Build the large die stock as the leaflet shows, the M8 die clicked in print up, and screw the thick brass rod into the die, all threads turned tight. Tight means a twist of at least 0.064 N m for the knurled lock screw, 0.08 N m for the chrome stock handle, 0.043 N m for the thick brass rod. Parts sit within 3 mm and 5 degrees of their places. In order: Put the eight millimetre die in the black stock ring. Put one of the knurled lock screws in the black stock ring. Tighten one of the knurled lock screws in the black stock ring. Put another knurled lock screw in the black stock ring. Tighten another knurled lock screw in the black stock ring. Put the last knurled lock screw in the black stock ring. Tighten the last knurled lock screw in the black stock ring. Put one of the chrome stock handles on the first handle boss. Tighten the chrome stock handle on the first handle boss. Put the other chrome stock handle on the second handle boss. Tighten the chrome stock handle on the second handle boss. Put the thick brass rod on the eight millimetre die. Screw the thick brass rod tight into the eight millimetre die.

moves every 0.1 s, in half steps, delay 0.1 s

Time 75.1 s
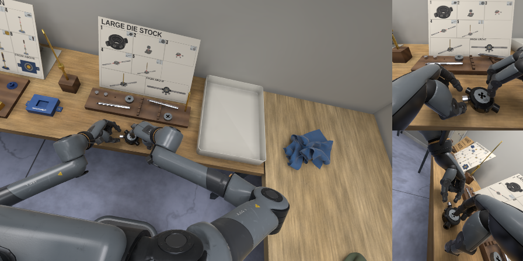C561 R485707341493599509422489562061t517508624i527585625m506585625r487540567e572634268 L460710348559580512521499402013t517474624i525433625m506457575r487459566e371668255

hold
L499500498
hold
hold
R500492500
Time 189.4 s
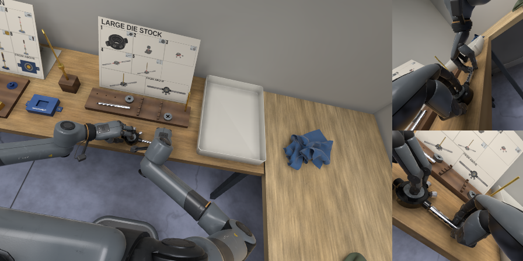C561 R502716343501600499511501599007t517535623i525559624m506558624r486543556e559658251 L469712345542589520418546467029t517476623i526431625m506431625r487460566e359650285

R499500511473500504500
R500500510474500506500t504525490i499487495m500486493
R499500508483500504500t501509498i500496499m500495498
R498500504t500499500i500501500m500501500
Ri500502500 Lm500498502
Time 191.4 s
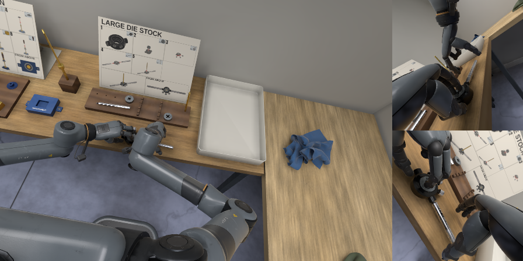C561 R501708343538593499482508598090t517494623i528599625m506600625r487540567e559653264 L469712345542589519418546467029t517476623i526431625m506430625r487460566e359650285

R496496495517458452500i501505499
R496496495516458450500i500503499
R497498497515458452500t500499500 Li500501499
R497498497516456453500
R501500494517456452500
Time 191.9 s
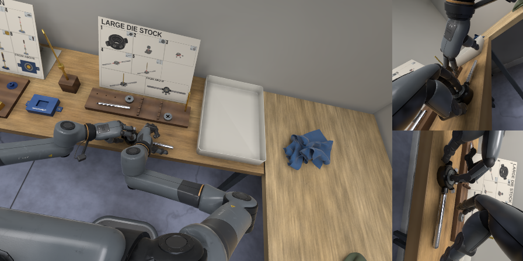C561 R501705342568564536447509584096t517487622i529606624m506607625r487540567e560649269 L469712345542589519418546467029t517476623i526431624m506430625r487460566e359650285

R502500496517458452500e510480515
R502498496517458452500 Li500499501
R503498497516458453500 Lm500501502
R505500496515458452500
R506498498517458452500
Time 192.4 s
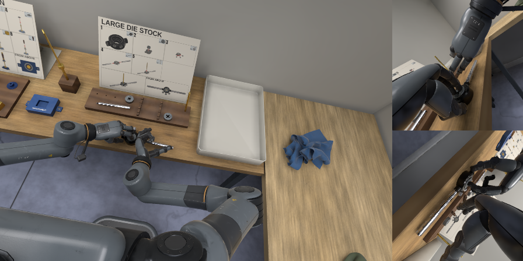C561 R501702341566521572425527560096t517487622i529606624m506607625r487540567e563644272 L469712345542589520418546467029t517476623i526431625m506430625r487460566e359650285

R506500498516460456500e514470514
R503502500514464460500
R494512505508478475500
R485524507502492490500
R487532506
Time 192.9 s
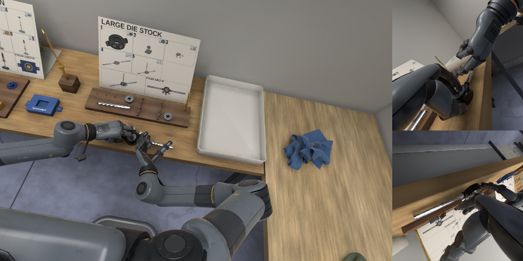C561 R499702341543492590422547541096t517487622i529606624m506607625r487540567e566638275 L469712345542589520418546467029t517476623i526431625m506431625r487460566e359650285

R495536504
R501524504
R506518511i501505498
R510516525i501508497
R513514538i501510497 Lm500503501
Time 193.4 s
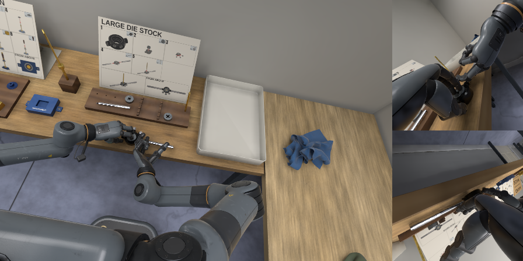C561 R497706342542492590421546541096t517487622i528599626m506607625r487540567e562642276 L469711344542589520418546467029t517476623i526431625m506429625r487460566e359650285

R515512547i501512496e493492516
R515512550i502514495
R515514553i502516494 Lt498500500m500504500
R515516550i501514494
R513516538i501511495 Lm500505500
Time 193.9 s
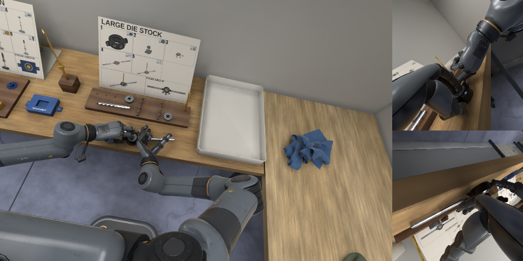C561 R499706352542493590421545540096t517487622i529606624m506607625r487540567e561640279 L469711344542589520418546467029t519475623i526431625m506429626r487460566e359650285

R513514531 Lt497501500
R511500520 Lm500506499
R509486511i501505498 Lt497501500
R504484502i500502499 Lt497500500m500506499
R501490494i500496502
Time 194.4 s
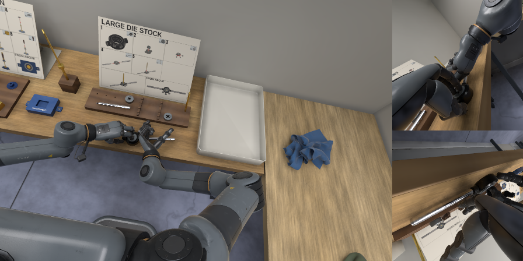C561 R500704357543493590422547541096t517487622i530613620m506607625r487540567e562638280 L470712344542589519418546467029t518476624i525432625m506430625r487460566e359650285

Ri499493503 Lt496499500i500499500m500506500
hold
Lm500507499
Li500499500
L497524503
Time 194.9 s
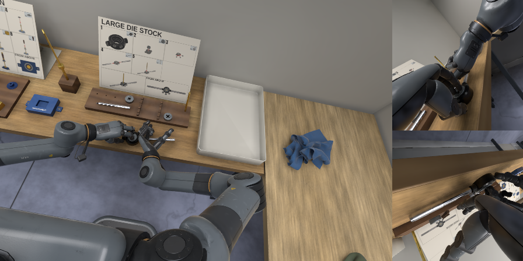C561 R500703355543492590422547541096t517487622i529607623m506607625r487540567e562638280 L470712345542589519418546467030t517476624i526431624m506430625r487460566e359650285

hold
Lm500507499
Lt497498499
R499502506
R499504506 Lm500508499
Li500501500
hold
R500502503
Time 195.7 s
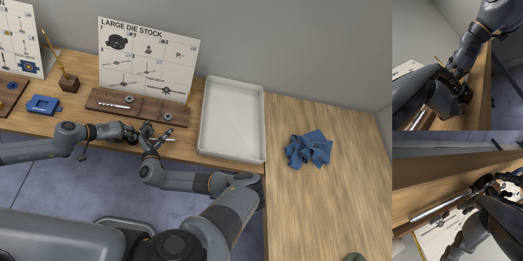C561 R500703356543492590422547541096t517487622i529607623m506607625r487540567e562638280 L470712345542589519418546467030t517476623i526431624m506430624r487460566e359650285

Lm500509500
R500502503500492500500
R499502498500480500500e515472506 Lt497497500
R502502496499472498500 Lm500509499
R503502497499472498500 Lt498497500
R503504482498480501500
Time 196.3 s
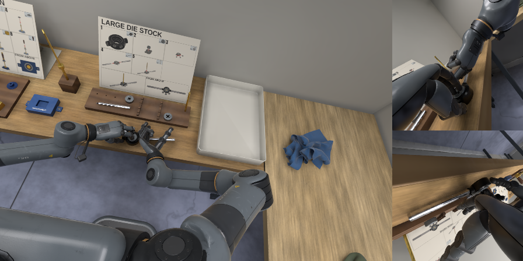C561 R499703354528492596417548529096t517487622i529607623m506607625r487540567e565633281 L470711345542589519418546467029t517476624i526431624m506430625r487460566e359650285

R503504456 Lt498497499
R502514455
R502528480
R503530500
R504522507499500498500 Lm500510498
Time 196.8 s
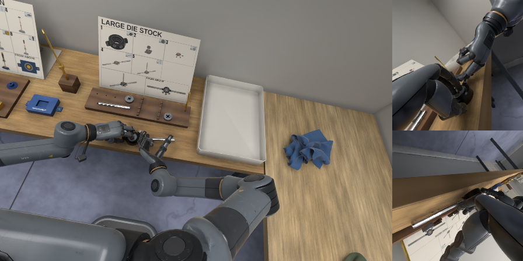C561 R499705346522492597415546523096t517487622i529603624m506607625r487540567e567633278 L470711344542589520418546467028t517475624i526431624m506430625r487460566e359650285

R507518518
R507516533i501507498
R507514546i501509497e485500520
R506516555i501510496 Lm500511497
R505516553i501509496 Lt497499500m500511497
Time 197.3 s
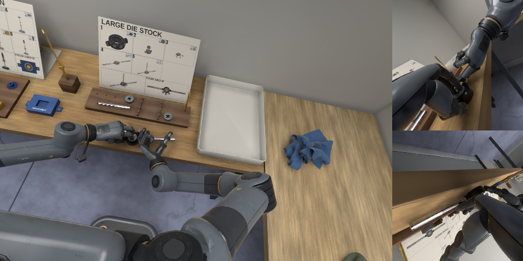C561 R499706351521493597414545522096t517487622i529602625m506607625r487540567e566633280 L470711344542589520418546467028t517475623i526431624m506430625r487460566e359650285

R505516550i501509496
R507516546i501510496 Lm500512497
R505514535i501510496
R505504525 Li500499500
R503490513
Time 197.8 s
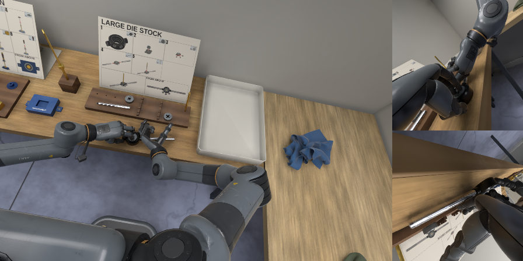C561 R499706361522494597414546522096t517487622i529609622m506607625r487540567e563632283 L470712344542589520418546467028t517475624i525432624m506430625r487460566e359650285

R502482506 Lt496499500m500512497
R500484497i500497502 Lt496499499
R502494483i499495502
R502500462i499495502e511498488 Lt496499499
R504504445i500497501e514498483
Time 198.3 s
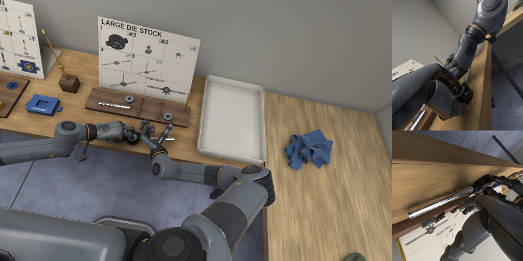C561 R499703358522493597415547523096t517487622i529608622m506607625r487540567e565631282 L470712345542589519418546467029t517476623i526431624m506430624r487460566e359650285

R503506438e516502479
R503514451
R501528479 Lm500512498
R500530500 Lt496498500
R501522507
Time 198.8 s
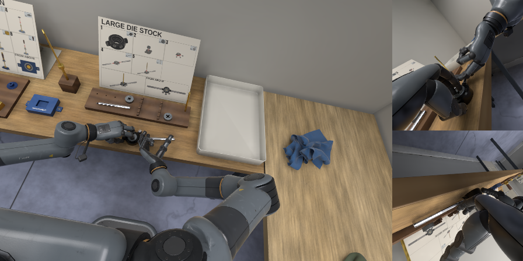C561 R499705346522492597415547523096t517487622i529602624m506607625r487540567e567632278 L470712345542589519418546467029t517476623i526431624m506430625r487460566e359650285

R506518516i501506498 Lt496498500
R505516532i501508498
R505514547i501510497
R506514557i501513496 Lm500513496
R505516556i501513495 Lt495500499
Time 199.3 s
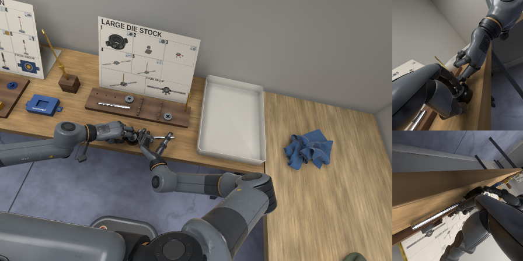C561 R499706351521492597414545522096t517487622i528600625m506607625r487540567e566633279 L470711344542589520418546466028t518475624i526431624m506430625r487460566e359650285

R504516551i501512495
R504516546i501509496e480504519
R505516537i501508496
R505506525 Lt494499500
R505490512
